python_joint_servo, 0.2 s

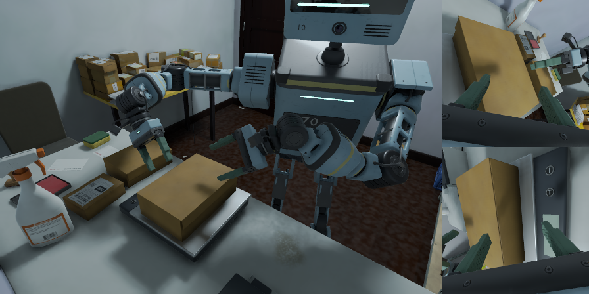R joints -31 91 58 96 -57 68 16, 474 -469 1031, 37 54 -76, -14 -77 -62, 86. L joints 89 -11 -57 80 -121 58 34, 493 -274 1083, 19 -86 -48, -71 -46 54, 82. Torso joints 433. Camera 1056 -100 1494, -82 -24 -53, -28 96 0
right.servo_j([-0.546, 1.584, 1.018, 1.667, -0.988, 1.184, 0.283])
right.gripper.move(0.086)
left.servo_j([1.557, -0.191, -0.987, 1.398, -2.117, 1.013, 0.598])
left.gripper.move(0.082)
torso.move(0.433)

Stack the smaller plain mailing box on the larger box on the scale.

right.servo_j([-0.561, 1.557, 0.984, 1.638, -1.024, 1.188, 0.230])
left.servo_j([1.549, -0.206, -0.986, 1.422, -2.097, 1.022, 0.609])
